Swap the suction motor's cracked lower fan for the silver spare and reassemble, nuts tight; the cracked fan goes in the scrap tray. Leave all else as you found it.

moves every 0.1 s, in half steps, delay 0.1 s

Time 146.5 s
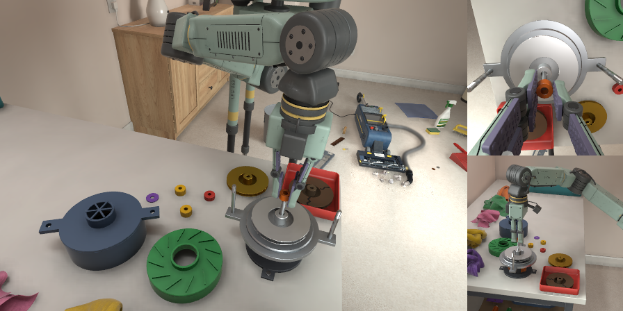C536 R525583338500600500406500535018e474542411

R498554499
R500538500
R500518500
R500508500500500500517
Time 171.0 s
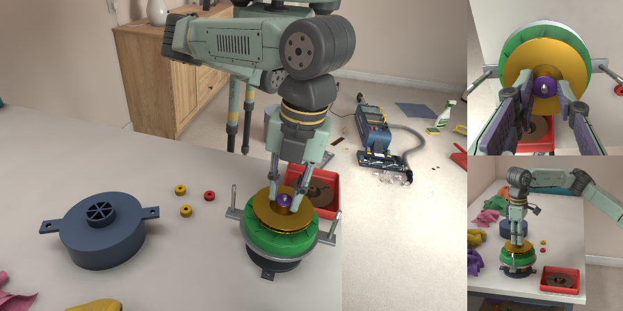C536 R525585338500600500407500536027e474542411

R500502500500500500517
hold
hold
hold
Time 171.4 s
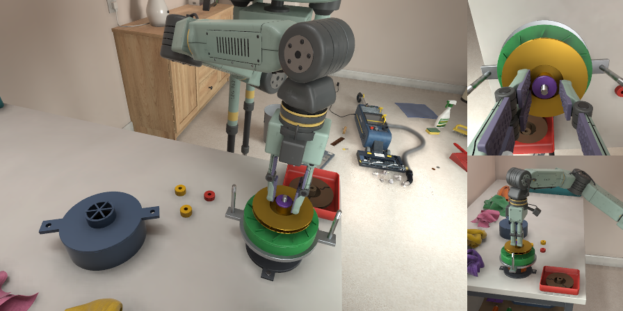C536 R525586338500600500407500536037e474543411

hold
hold
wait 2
R500482500500494500500
R498464503500490500496
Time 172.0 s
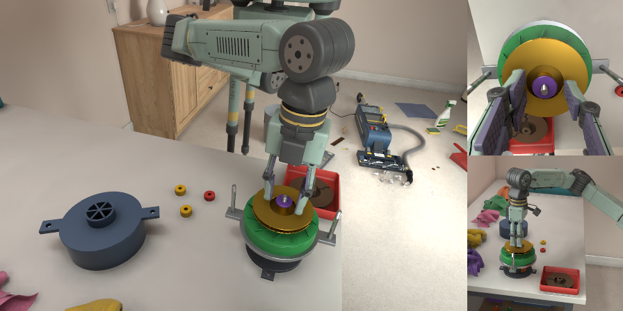C536 R525586338500600500406500535045e474543411

R482450517500486500500
R461450536500484500500
R434470561500482500500
R413496582500480500500
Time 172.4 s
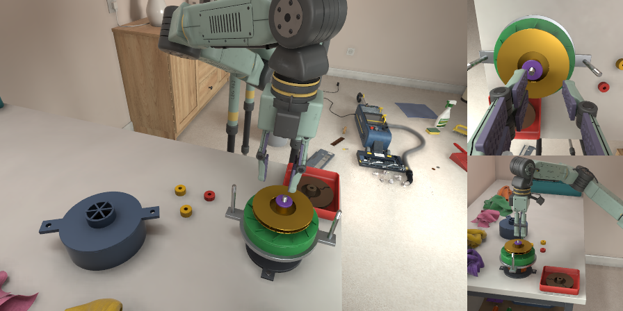C536 R519576343500600500403500525041e472540414

R404530591502480501500e415520596
R407556587503482500500e419534597
R418580576503482500500
R429596564503482500500
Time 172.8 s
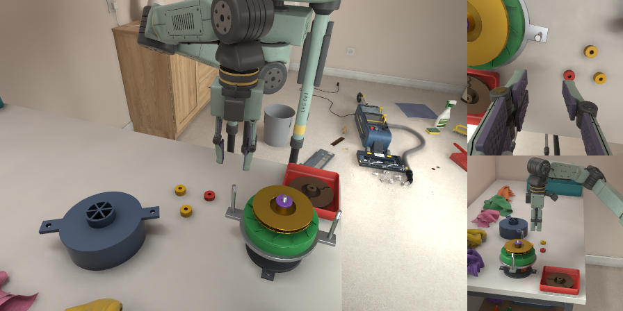C536 R500583361500600499401500511041e455543433

R447604550502482501500
R468598533500482500500
R481586518500480500500
R488570509502482501500
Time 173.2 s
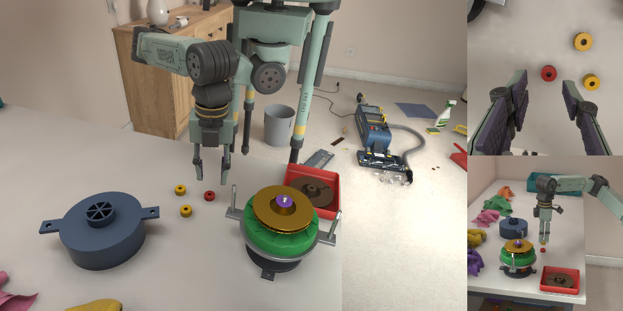C536 R490604371500600499400500498041e445556446

R495548504502484501500
R498532503500488500500
R499516502
R500504500500498500500
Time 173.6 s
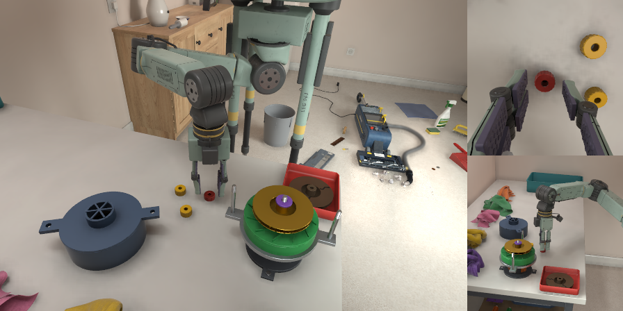C536 R489613372500600500401500487041e442563448

hold
hold
R500516500
R501530498
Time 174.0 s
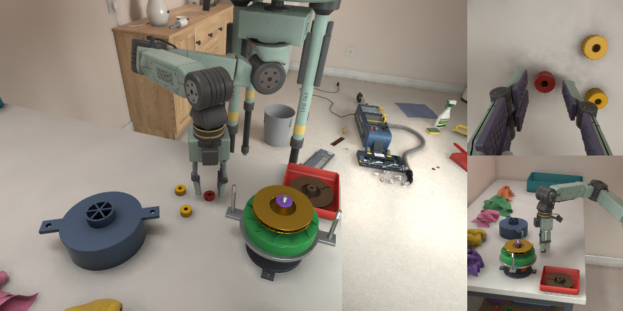C536 R489614371500600500401500487041e442564448

R503524500
R502508501
hold
R498500499500500500479
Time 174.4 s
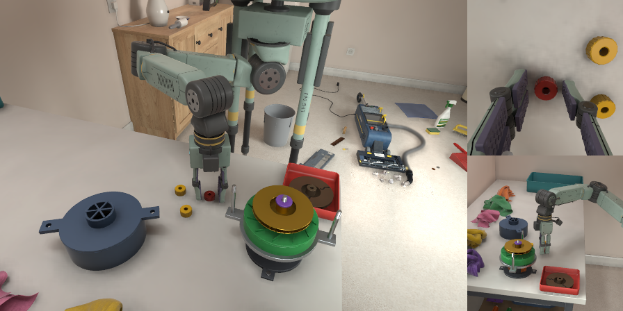C536 R489618371500600500401500487041e442566448

R500500500
R500500500
hold
hold
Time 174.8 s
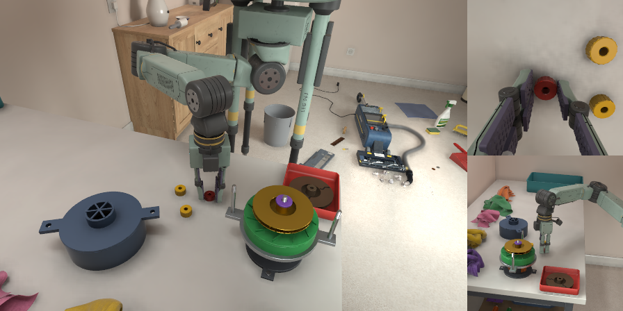C536 R489618371500600500401500487024e442566448

hold
hold
R500500500500500500495
hold
hold
